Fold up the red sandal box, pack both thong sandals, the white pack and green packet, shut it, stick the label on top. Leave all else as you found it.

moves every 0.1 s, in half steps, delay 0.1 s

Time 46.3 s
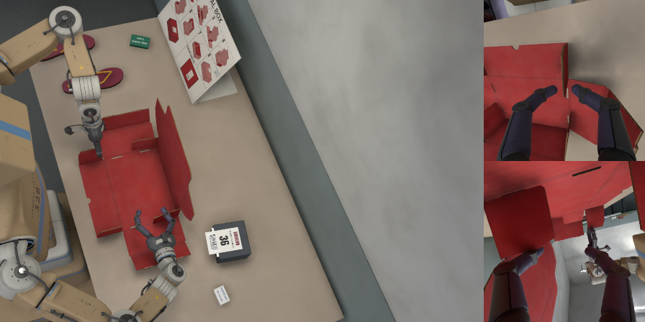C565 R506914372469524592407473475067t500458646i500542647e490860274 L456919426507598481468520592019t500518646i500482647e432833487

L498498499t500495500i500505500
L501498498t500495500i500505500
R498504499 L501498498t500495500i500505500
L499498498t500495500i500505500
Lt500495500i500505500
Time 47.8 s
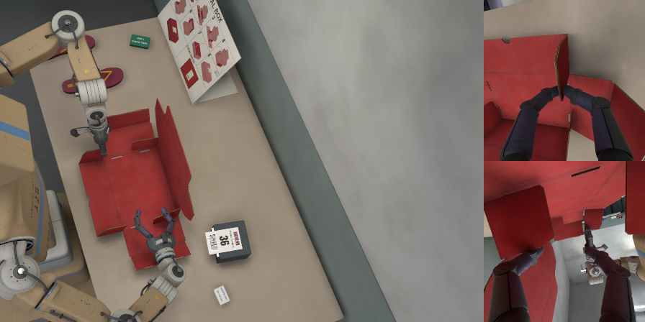C565 R506914371468524592407473475068t500457646i500542647e490861275 L462920427506598483468518593000t500504643i500492646e435835484

L539520517508498502500
Rt500497500 L535522516508500502500
L533524515510500501500
L532526513510500501500
L528528512508500500500
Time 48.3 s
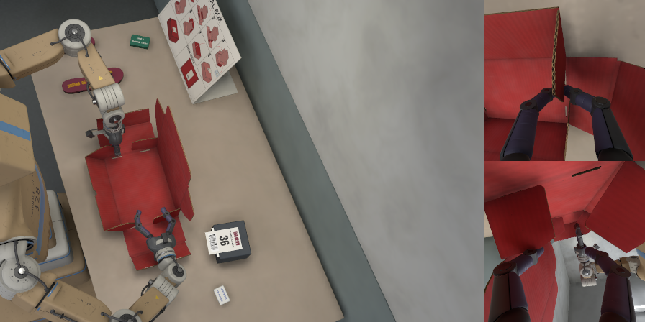C565 R506914372468524592407473475067t500458646i500542647e490861275 L472924430503599490467511594000t500504644i500492646e440836478

L524532511508500500500
L520536510508500500500
L517540507508500500500
R498504499499500502500 L513538506506500500500
R499506498504494495500 L507524504504500499500
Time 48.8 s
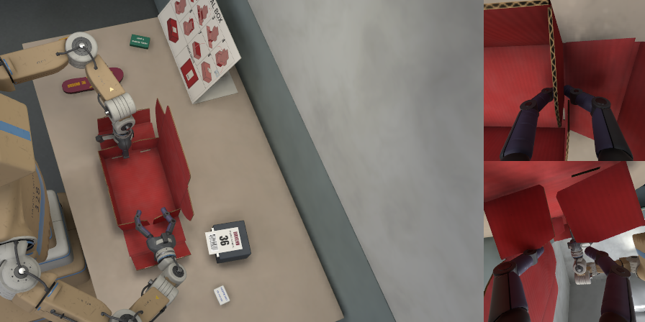C565 R506914371468524592407473475067t500458646i500542647e490861275 L478933432501600496467504594000t500505644i500492646e444840471

R501510498508490486500t500496501
R501512498509488482500
R501512496509488482500
R501510498509490482500t500496500
R501510498508490486500
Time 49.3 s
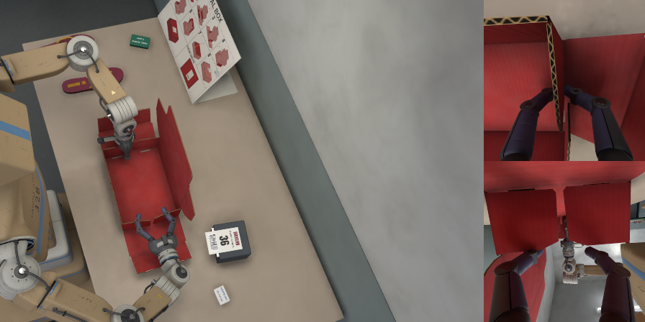C565 R506916371463521590407490465068t500457647i500542647e490862278 L479935432501600497467503594000t500505644i500492646e445842469

R500510500505492489500
R499510502504494493500
R497510503503496497500
R496510505t500498499
R496510505498500501500t500502500i500496500
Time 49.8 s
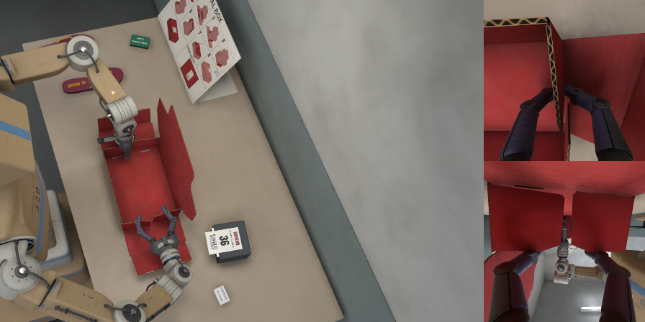C565 R506917371460520589409501459068t500457646i500541646e491864281 L479935432501600497467503594000t500505644i500492646e445842469

R496510505t500506499i500491499
R497510503i500493500 L498500501
Rt500502500i500497500
Rt500499500i500500501
Rt500497500i500501500
